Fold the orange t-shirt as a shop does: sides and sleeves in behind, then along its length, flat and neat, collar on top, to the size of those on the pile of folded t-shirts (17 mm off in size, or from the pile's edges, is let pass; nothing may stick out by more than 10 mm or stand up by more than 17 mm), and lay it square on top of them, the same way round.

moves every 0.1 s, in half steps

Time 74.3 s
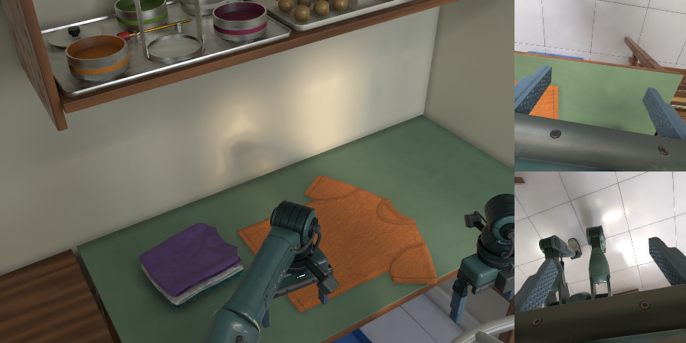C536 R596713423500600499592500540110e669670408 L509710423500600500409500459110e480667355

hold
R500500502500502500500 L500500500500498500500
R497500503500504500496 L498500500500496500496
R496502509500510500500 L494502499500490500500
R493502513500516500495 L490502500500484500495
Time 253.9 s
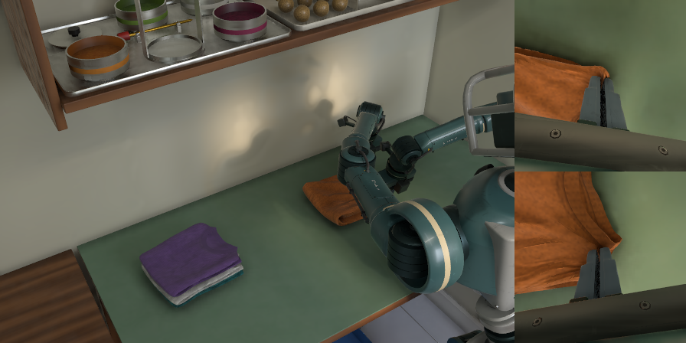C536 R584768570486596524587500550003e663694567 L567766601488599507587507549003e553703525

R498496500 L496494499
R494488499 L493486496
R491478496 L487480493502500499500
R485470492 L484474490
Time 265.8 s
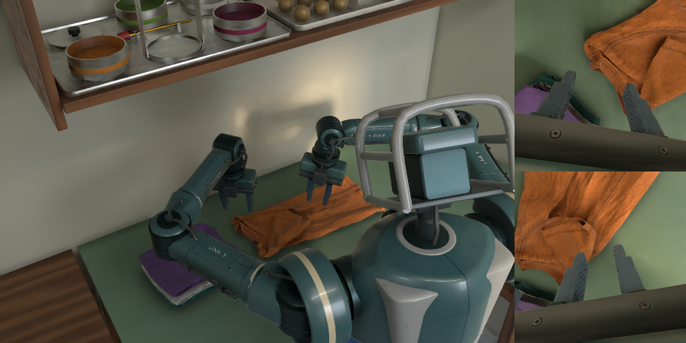C536 R534742541489599501593511464032e613688535 L479747542505599515597499474057e451696464

R562502532487530503500 L522500493502536500506
R562502534489532503500 L522500493502536500500
R560504533489532501503 L523500491500534500506
R560504533489530501500e529506499 L523500491500536500500e501494502
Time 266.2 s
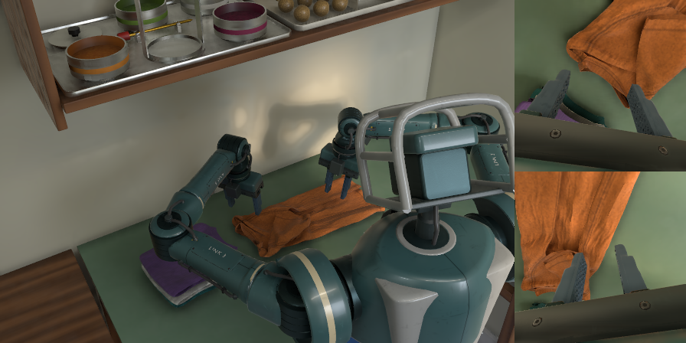C536 R547743548487599495582508443035e626690535 L484747540508599514587500450069e451697464

R560504533489530503500e556506491 L525502492500536500505
R562504534488532505500e558510490 L522500493500536500500
R562506534488532505503e550508490 L522500493500534498506
R556510532489530503500 L520502495500534498500
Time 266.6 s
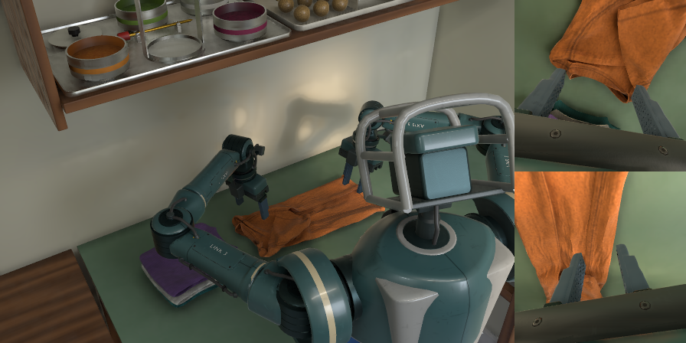C536 R559744556482598491566505425038e638692533 L489747539512599511571499429080e451696465

R550508531489526501500 L518500494500532500504
R545506526491522502500 L517498496502530500500
R538506522493520502500 L514500495502524500500
R531504516493516502500 L509500496500520500500
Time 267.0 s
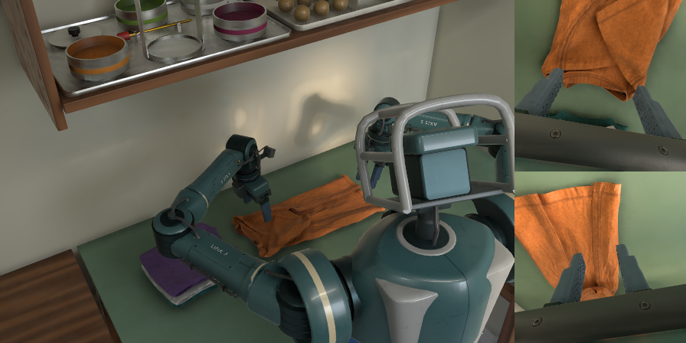C536 R568745561479597488553501415038e645694531 L492747538514599509555500416084e452697465

R522502512496512501500 L507500498500514500503
R515502508498508500500 L504500499500508500500
R507502504 L502500499500504500500
hold
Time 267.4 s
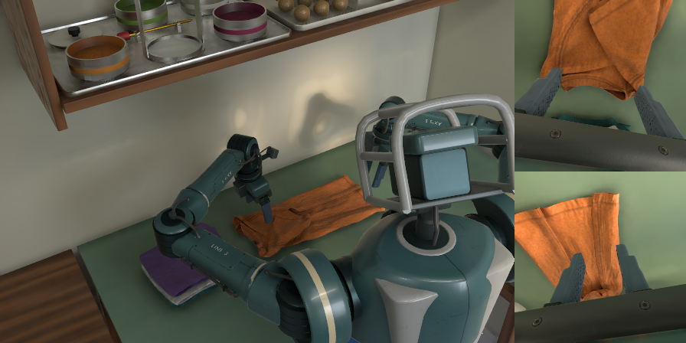C536 R571746562478597487549499413038e647694530 L493747538515599509550500413087e452697466

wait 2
L500502500
L500504500
L500510500
L500514500
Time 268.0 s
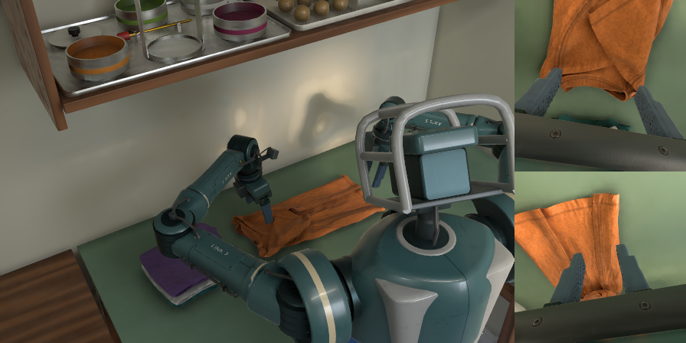C536 R571746562478597487549499413038e647694530 L493748538515599509550500413087e452697466

L500518500
L500520498
L500526498
L500528500
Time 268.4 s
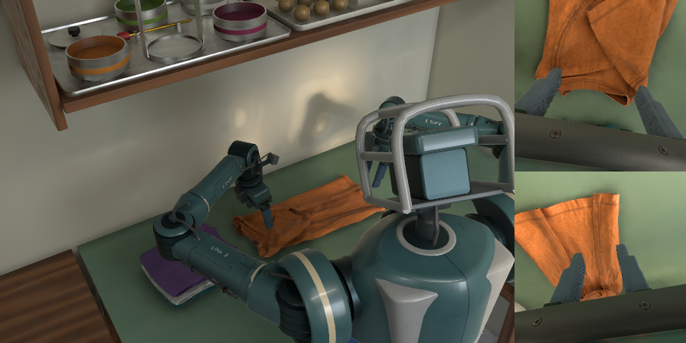C536 R571746562478597487549499413038e647694530 L493753537515599509550500413087e452699466

L500532500
L500532500500502500500
L498532500
L498534500
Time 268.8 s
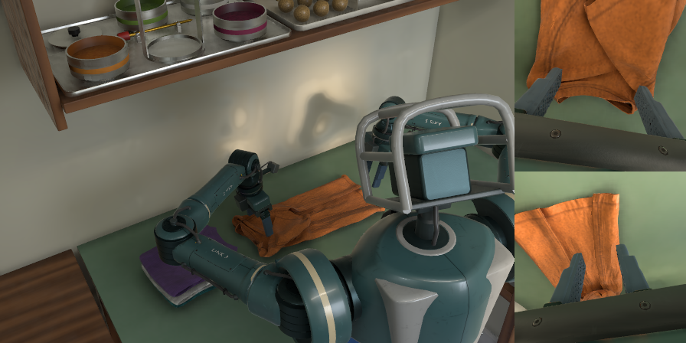C536 R571746562478597487549499413038e647694530 L493759537515599508549500413087e452702466

L497534497
L493530496
L485522492
L480516491
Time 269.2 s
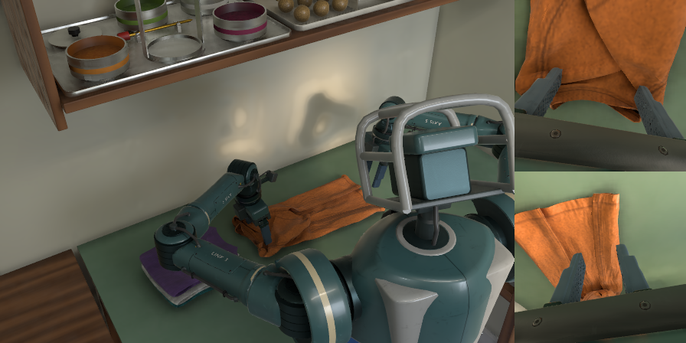C536 R571746562478597487549499413038e647694530 L492766536515599508549500413087e451705464

L476510488
L475506485500500498503
L475502485
L478502488
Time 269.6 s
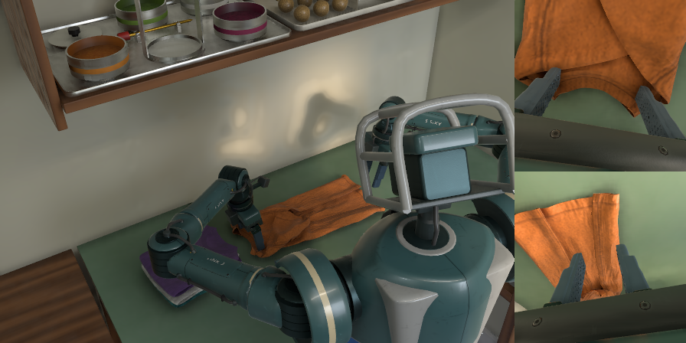C536 R571746562478597487549499413038e647694530 L486767533515598509549500413090e448706460

L483500492500500500497
L487500495
L491500496
L495500497
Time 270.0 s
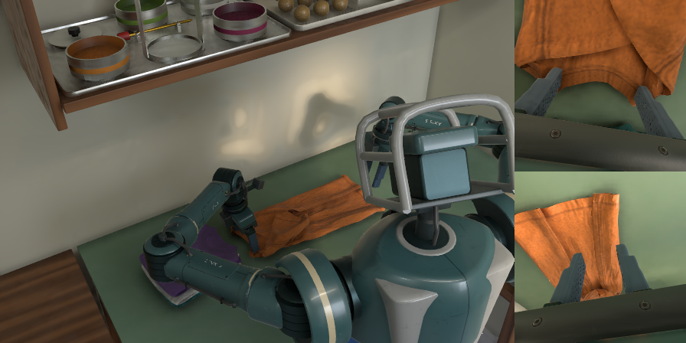C536 R571746562478597487549499413038e647694530 L483767532515598509549500413087e447706458

hold
hold
L500500500500500500503
hold
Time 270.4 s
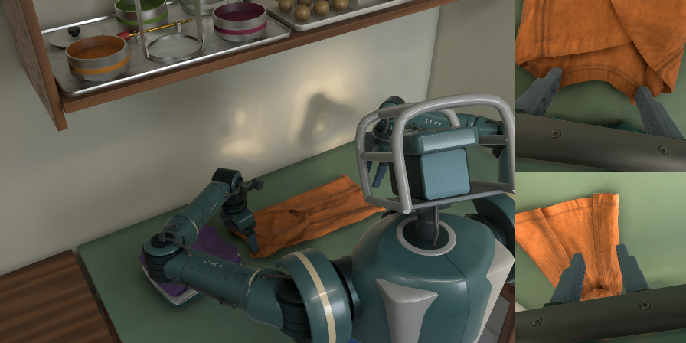C536 R571746562478597487549499413038e647694530 L483767532515598509549500413090e447706458

L500500500500500500497
hold
hold
hold
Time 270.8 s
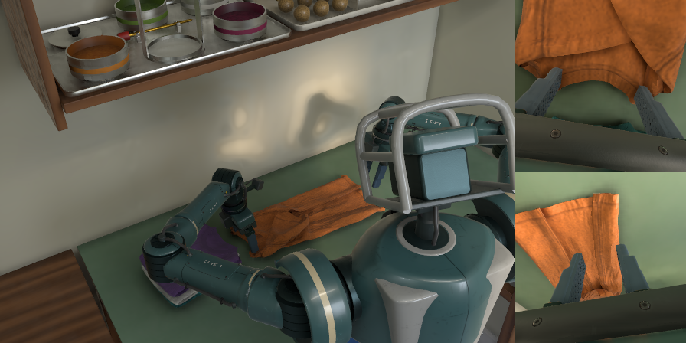C536 R571746562478597487549499413038e647694530 L483767532515598509549500413087e447706458

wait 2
L500504502
L500510502500500500503
L502514500
L502512500
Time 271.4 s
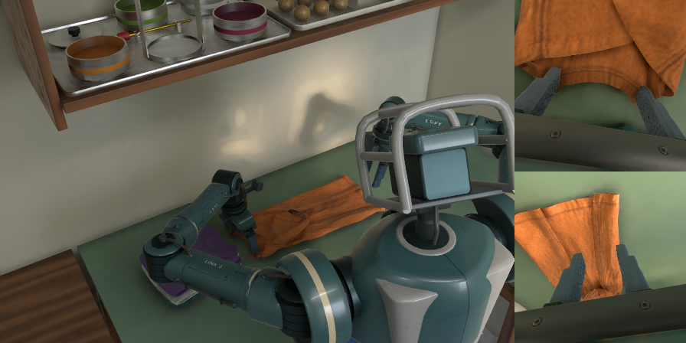C536 R571746562478597487549499413038e647694530 L483769532515598509549500413090e447707458

L502510500500500500497
L500508500
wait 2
L500506500
hold
